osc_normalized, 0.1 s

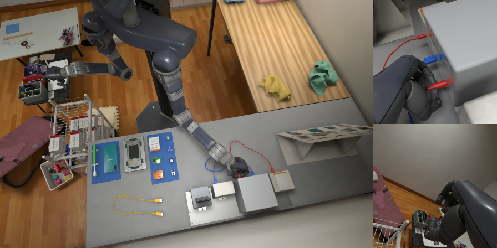R 376 -403 188, 25 -43 -86, 42 -75 50, 17, tips 17 25 106, 17 69 108, 7 43 74, -10 40 66, -21 39 60. L 224 733 43, 32 30 -90, 70 -72 0, 0, tips 16 -36 105, 18 -56 108, 7 -45 63, -10 -43 55, -22 -42 51. Base. Camera 537 624 1157, -34 -24 -91, -55 83 -1

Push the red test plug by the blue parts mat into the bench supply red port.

[0.001, 0.002, 0.000, 0.000, 0.000, 0.000, 0.64, 0.000, 0.000, 0.000, 0.000, 0.000, 0.000, 0.000, 0.000, 0.000, 0.000, 0.000, 0.000, 0.000, 0.000, 0.000, -0.011, -0.007, -0.001, 0.000, 0.000, 0.000, 1.00, 0.000, 0.000, 0.000, 0.000, 0.000, 0.000, 0.000, 0.000, 0.000, 0.000, 0.000, 0.000, 0.000, 0.000, 0.000, 0.000, 0.000, 0.000]
